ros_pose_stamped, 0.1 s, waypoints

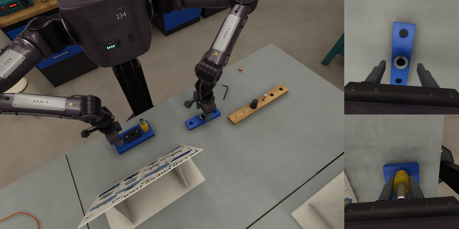R 345 -185 60, 0 0 -100, -100 -8 0, 32. L 404 230 61, 0 0 -100, -100 -4 0, 69. Base. Camera 817 -53 856, -51 16 -85, 43 90 -9
right_pose: {position: {x: 0.3446, y: -0.1851, z: 0.0604}, orientation: {x: -0.736, y: 0.677, z: 0.000, w: 0.000}}
right_gripper: {position: 0.0319}
left_pose: {position: {x: 0.4038, y: 0.2303, z: 0.0608}, orientation: {x: -0.719, y: 0.695, z: -0.001, w: 0.000}}
left_gripper: {position: 0.0695}
base: {forward: 0.0000, left: 0.0000, turn_left: 0.000}

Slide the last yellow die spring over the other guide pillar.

right_pose: {position: {x: 0.3447, y: -0.1852, z: 0.0606}, orientation: {x: -0.738, y: 0.675, z: -0.001, w: 0.002}}
right_gripper: {position: 0.0449}
left_pose: {position: {x: 0.4039, y: 0.2305, z: 0.0606}, orientation: {x: -0.719, y: 0.695, z: -0.001, w: 0.000}}
base: {forward: 0.0000, left: -0.0002, turn_left: 0.000}
